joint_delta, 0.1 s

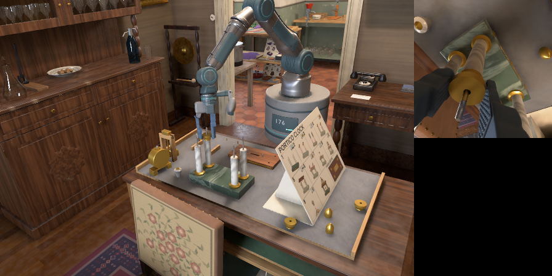R joints 17 40 94 23 38 -74, 655 -123 198, 23 19 -96, -65 76 0, 36. Torso joints 299. Base. Camera 1615 580 796, -71 -54 -45, -58 81 -6

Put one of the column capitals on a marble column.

R500501498500501500510 B500500500
